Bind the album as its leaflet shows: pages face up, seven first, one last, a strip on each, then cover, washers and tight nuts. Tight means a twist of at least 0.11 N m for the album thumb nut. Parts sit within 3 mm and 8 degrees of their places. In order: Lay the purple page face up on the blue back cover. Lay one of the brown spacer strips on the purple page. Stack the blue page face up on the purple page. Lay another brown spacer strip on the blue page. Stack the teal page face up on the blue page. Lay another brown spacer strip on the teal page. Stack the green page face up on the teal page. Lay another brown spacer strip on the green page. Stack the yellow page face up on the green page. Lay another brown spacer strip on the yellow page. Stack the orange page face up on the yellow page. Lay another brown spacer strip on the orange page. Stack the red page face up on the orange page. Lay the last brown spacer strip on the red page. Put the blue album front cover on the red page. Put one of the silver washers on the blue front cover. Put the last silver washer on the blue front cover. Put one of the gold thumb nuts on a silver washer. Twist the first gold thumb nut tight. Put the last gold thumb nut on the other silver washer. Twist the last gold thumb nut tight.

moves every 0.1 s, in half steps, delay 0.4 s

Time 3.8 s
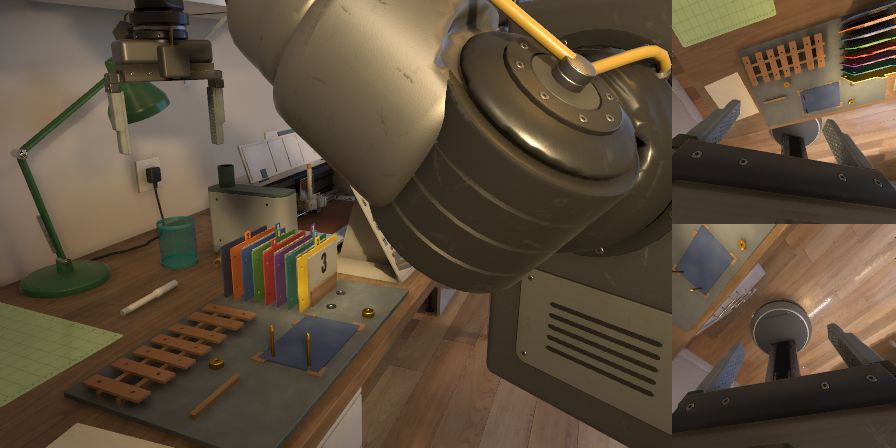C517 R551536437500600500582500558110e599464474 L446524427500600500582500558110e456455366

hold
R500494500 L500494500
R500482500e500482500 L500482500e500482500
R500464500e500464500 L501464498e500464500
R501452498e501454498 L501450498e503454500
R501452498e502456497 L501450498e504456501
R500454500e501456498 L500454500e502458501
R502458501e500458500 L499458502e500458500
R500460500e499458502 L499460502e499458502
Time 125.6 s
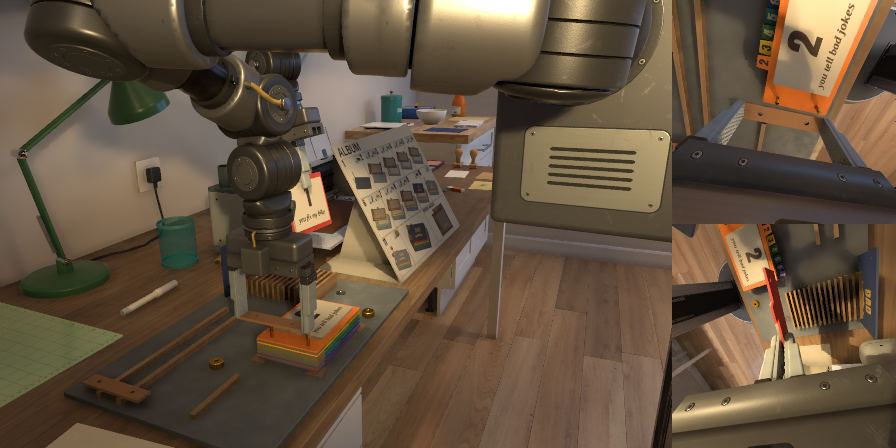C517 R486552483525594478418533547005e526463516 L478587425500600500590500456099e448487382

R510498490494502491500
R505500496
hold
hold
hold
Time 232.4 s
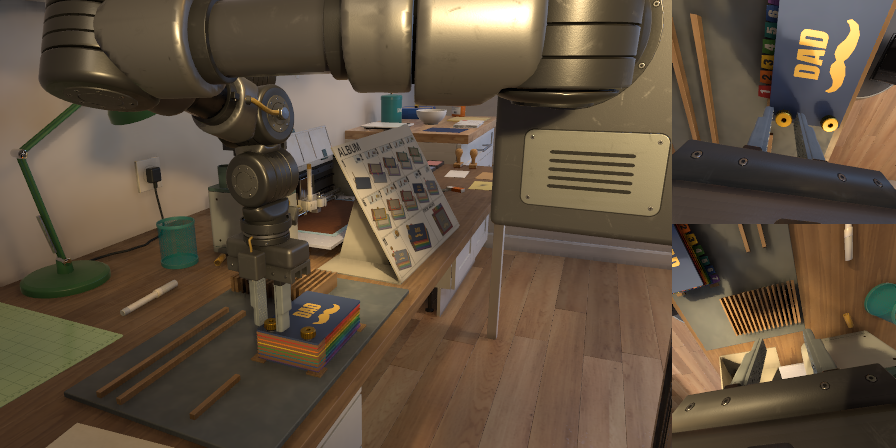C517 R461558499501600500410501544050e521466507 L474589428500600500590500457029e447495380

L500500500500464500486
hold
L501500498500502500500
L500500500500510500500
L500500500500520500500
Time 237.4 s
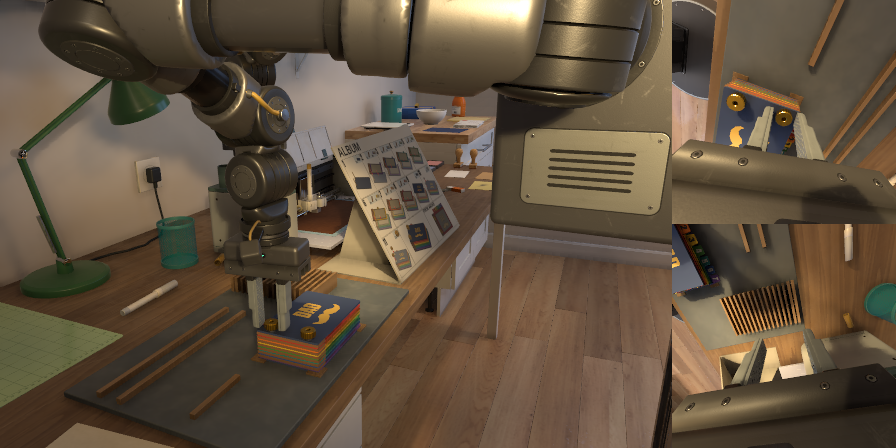C517 R461558499501600500410501544050e521466507 L474590428500600500402500522029e448487384

L500500500500388500500
L500500500499386502500
L500500500500384500500e498510499
L503500500500386500500
L501500498500388500500
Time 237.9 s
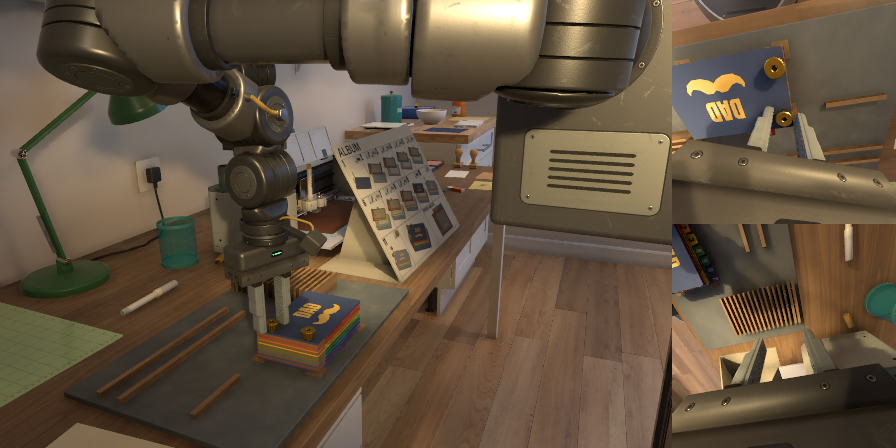C517 R461558499501600500410501544050e521466507 L474590428500600500432501427029e448491382

L500500500500388500500
Re501500498 L500500500500388500500e500496503
L500500500500386500500e500484507
L500498500500392500500
L500498500500422500500
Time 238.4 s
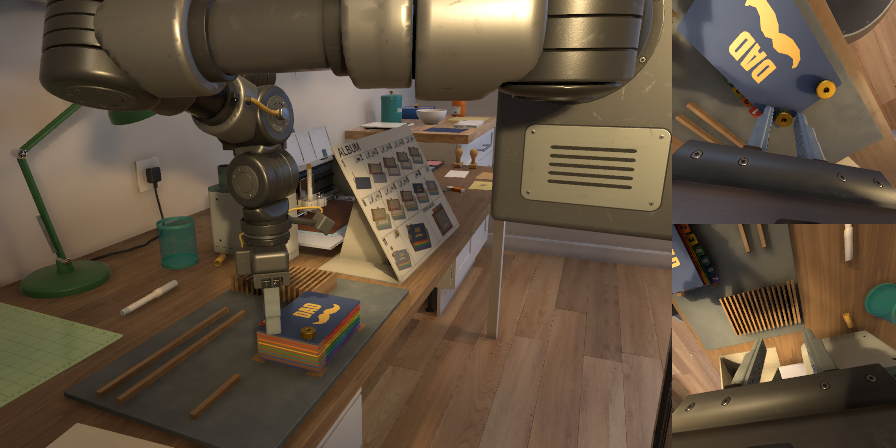C517 R461558499501600500410501544050e521466507 L474590428500600500530500404029e447495380

L500500500500454500484
L500500500
L500500500500502500500
L500500500500528500500
L500500500500552500500e499488504
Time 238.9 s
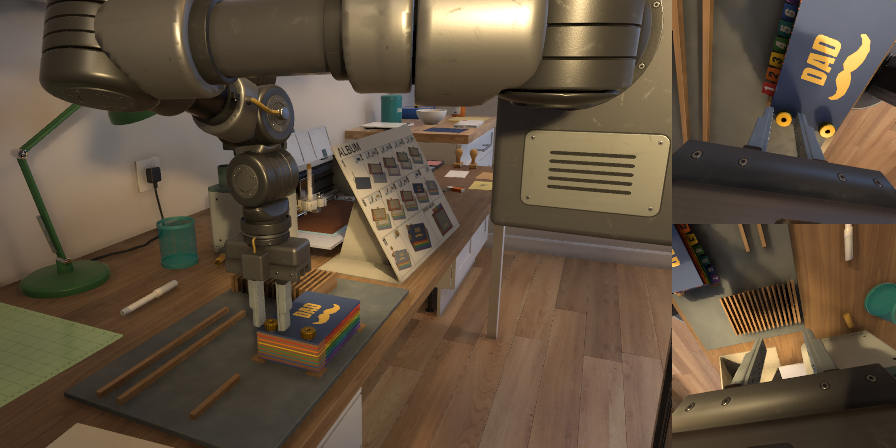C517 R461558499500600500410501544050e521466506 L474590428500600500594500467029e447495381

L500500500500580500500
L500500500500602500490
L500500500500612500500
L500500500500612500500e501482506
L500500500500612500500
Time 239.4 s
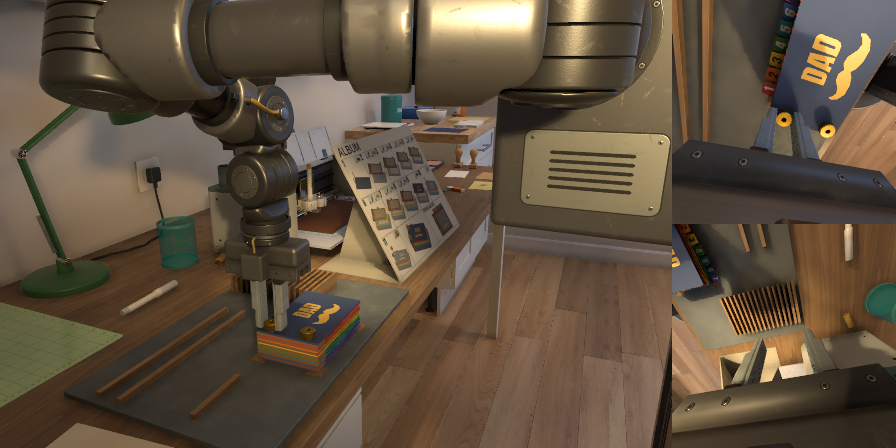C517 R461558499501600500410501544050e521466507 L474590428500600500590500457020e447494381

L500500500500614500500
L500500500500614500500
L500500500500614500500e505484511
L500500500500614500500
L500500500500614500500
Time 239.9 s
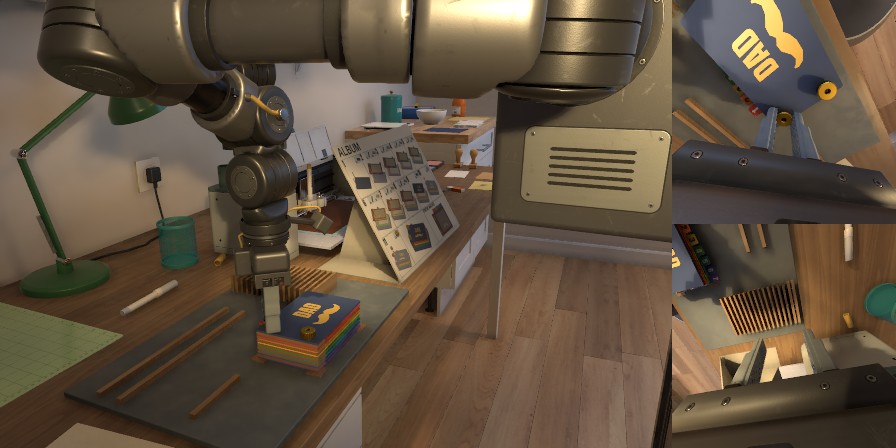C517 R461557499501600500410501544050e521466507 L474590428500600500514500401020e448491382

L500500500500614500500
L502500501500612500500e503480510
L502500501500614500500
L502500501500614500500
L502500501500614500500
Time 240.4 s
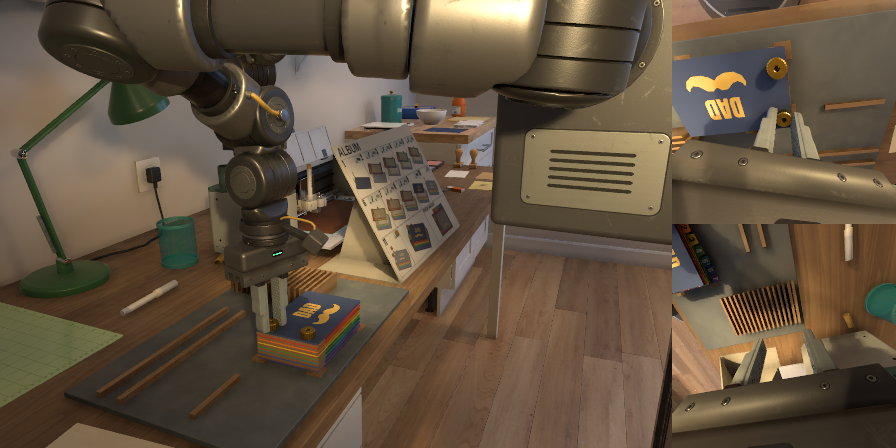C517 R461558499501600500410501544050e521466507 L474590428500600500421500439020e448487384

L502500501500608500500
L502500501500580500500e504486508
L502500501500550500500
L502500501500534500500e498504496
L502500501500530500500e494514491
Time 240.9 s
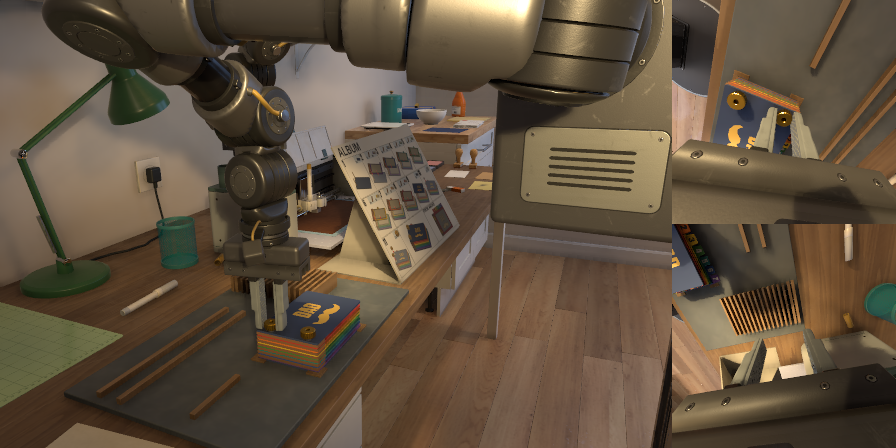C517 R461558499501600500410501544050e521466507 L474590428500600500407500537020e449483386

L502500501500530500500
L502500501500530500500
L502500501500530500500
L502500501500532500500
L502500501500532500500
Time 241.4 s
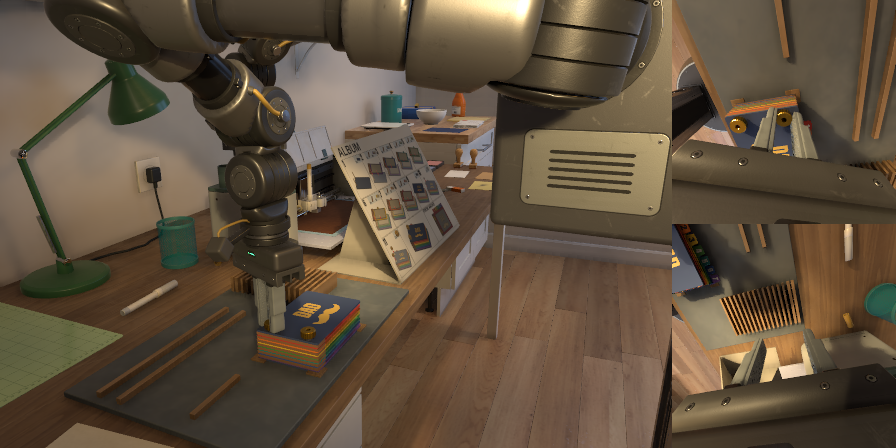C517 R461558499501600500410501544050e521466507 L473590428500600500437500578020e449483386

L502500501500530500500
L502500501500520500500
hold
hold
L502500501501500498516
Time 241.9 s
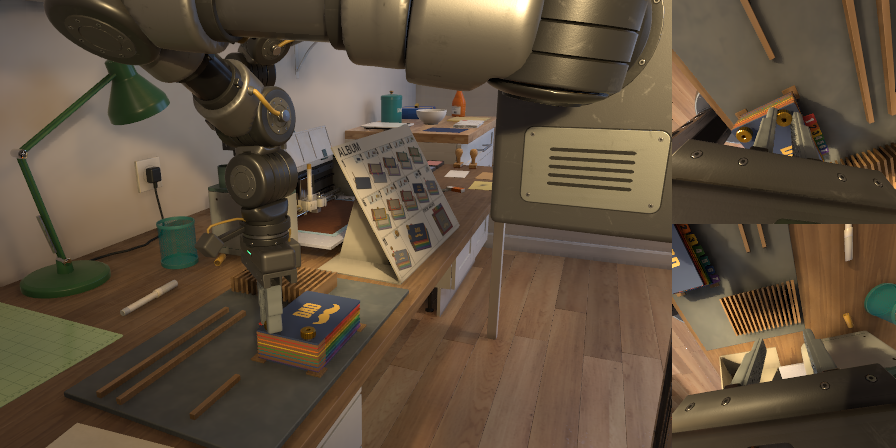C517 R461558499501600500410501544050e521466507 L473590428500600500461500592020e450483387

hold
hold
hold
hold
hold
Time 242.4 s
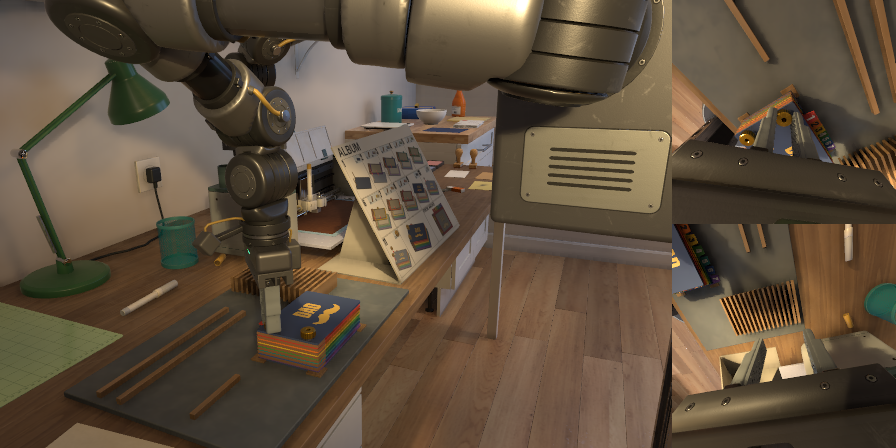C517 R461558499501600500410501544050e521466507 L473590428500600500469500595020e450483387

L500494500
L500472500
L500444497499500502540
L496424492499500502540
L490414486500500500540
L483414476500500500528
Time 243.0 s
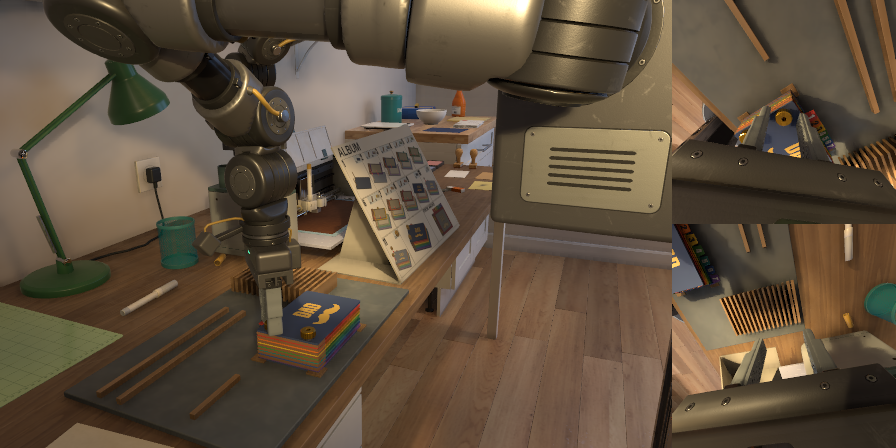C517 R461558499501600500410501544050e521466507 L474589429501600500469500595036e450481386

L479420468
L482436470
L486454478
L494474488
L498492496
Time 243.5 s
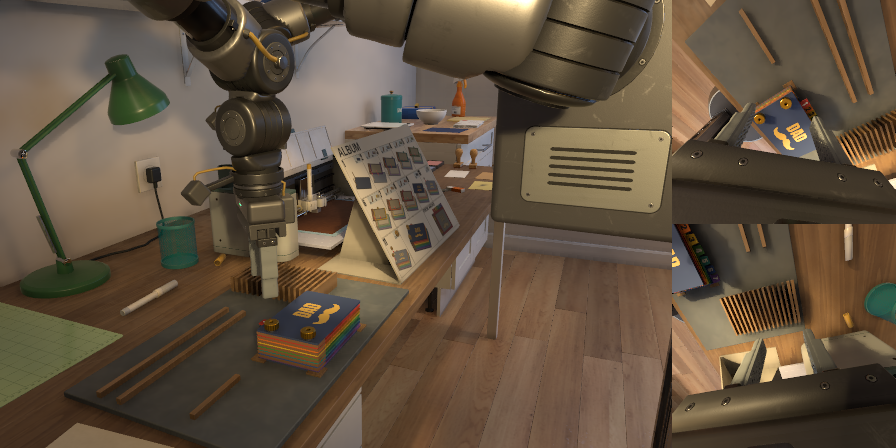C517 R461558499501600500410501544050e521466507 L472570426500600500469500595079e451467379

hold
hold
hold
hold
hold
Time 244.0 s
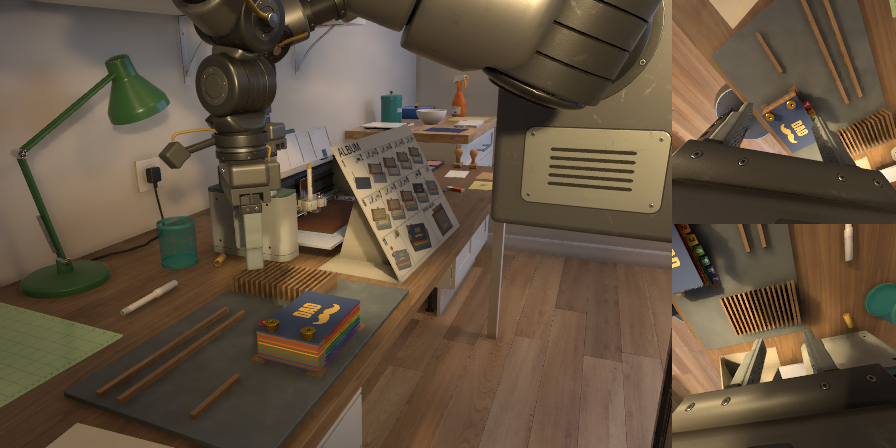C517 R461558499501600500410501544050e521466507 L469560420500600500469500595079e452460370

hold
hold
hold
hold
hold
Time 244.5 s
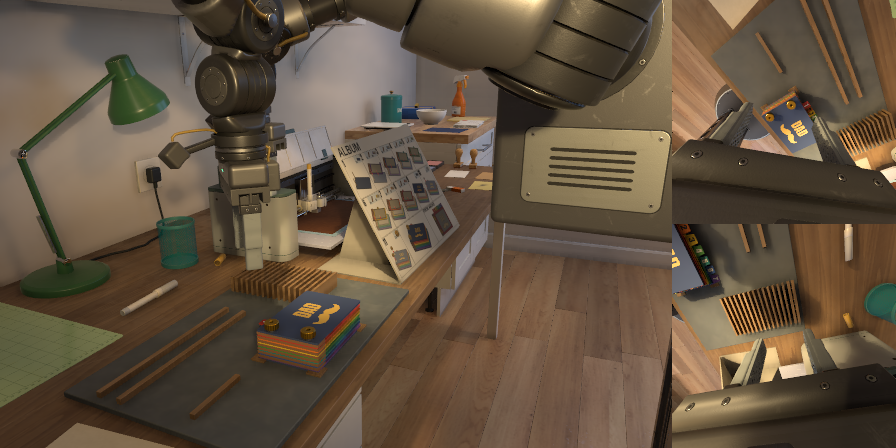C517 R461558499501600500410501544050e521466507 L469560421500600500469500595079e452460370

hold
hold
hold
hold
hold
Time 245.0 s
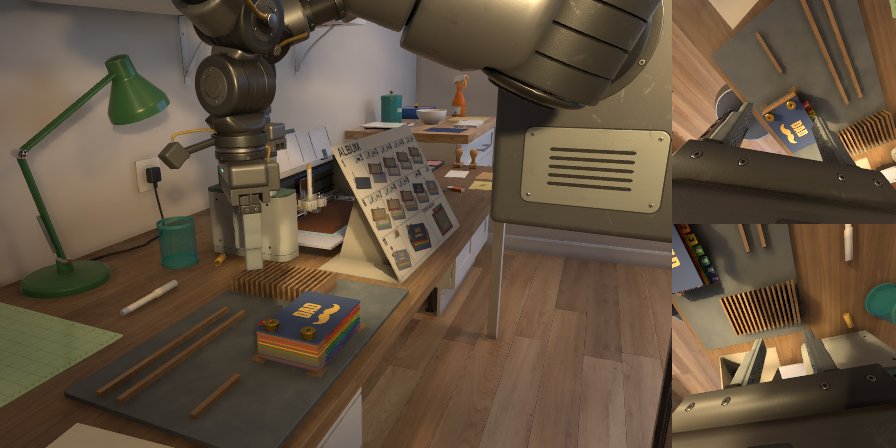C517 R461558499501600500410501544050e521466507 L469560421500600500469500595079e452460370

done
